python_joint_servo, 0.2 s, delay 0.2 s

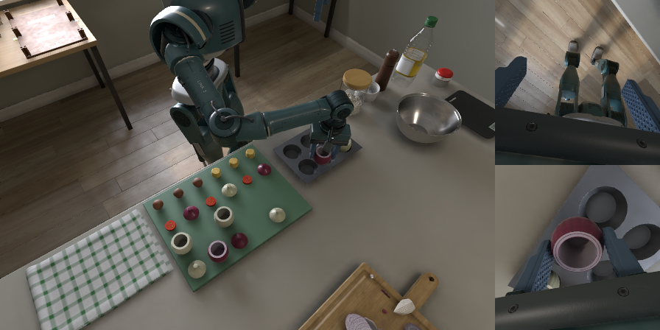R joints 71 39 -67 80 -106 97 -72, 540 -250 992, -1 0 -100, -95 -32 0, 57. L joints 126 43 -96 108 120 -99 66, 380 163 1230, 0 0 -100, 0 -100 0, 110. Torso joints 469. Base. Camera 556 -894 1748, -23 54 -81, 92 39 0
right.servo_j([1.231, 0.689, -1.168, 1.395, -1.856, 1.701, -1.262])
right.gripper.move(0.057)
left.servo_j([2.192, 0.751, -1.679, 1.893, 2.102, -1.729, 1.159])
left.gripper.move(0.110)
torso.move(0.469)
base.move(0.000, 0.000, 0.000)

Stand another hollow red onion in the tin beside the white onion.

right.servo_j([1.225, 0.578, -1.188, 1.351, -1.891, 1.681, -1.110])
right.gripper.move(0.053)
